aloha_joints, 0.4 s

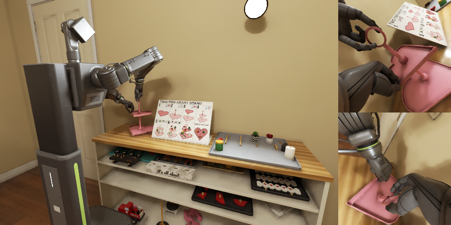R joints 118 26 -126 96 110 -49 11, 520 -76 267, -21 -24 -95, 63 71 -31, 26, tips 12 19 105, 20 59 105, 6 58 105, -8 34 56, -18 33 50. L joints 66 34 -85 110 35 -52 40, 514 0 163, 20 -5 -98, -69 71 -17, 0, tips 12 -34 104, 20 -43 105, 5 -44 104, -8 -36 47, -18 -35 43. Torso joints 770. Base. Camera -618 -829 463, 90 39 -22, 39 -92 -2
[1.152, 0.599, -1.491, 1.915, 0.608, -0.907, 0.697, 0.00, 0.012, -0.034, 0.104, 0.020, -0.043, 0.105, 0.005, -0.044, 0.104, -0.008, -0.036, 0.047, -0.018, -0.035, 0.043, 2.057, 0.462, -2.191, 1.680, 1.924, -0.850, 0.190, 0.33, 0.012, 0.019, 0.105, 0.020, 0.059, 0.105, 0.006, 0.058, 0.105, -0.008, 0.034, 0.056, -0.018, 0.033, 0.050, 0.770, 0.000, 0.000, 0.000]

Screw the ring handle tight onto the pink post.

[1.153, 0.600, -1.491, 1.916, 0.609, -0.908, 0.695, 0.00, 0.018, -0.068, 0.084, 0.014, -0.022, 0.093, 0.004, -0.027, 0.093, -0.009, -0.035, 0.047, -0.018, -0.035, 0.043, 2.104, 0.384, -2.223, 1.739, 1.667, -1.015, 1.376, 0.34, 0.012, 0.020, 0.104, 0.020, 0.059, 0.105, 0.005, 0.062, 0.106, -0.008, 0.034, 0.055, -0.018, 0.033, 0.050, 0.769, 0.000, 0.000, 0.000]
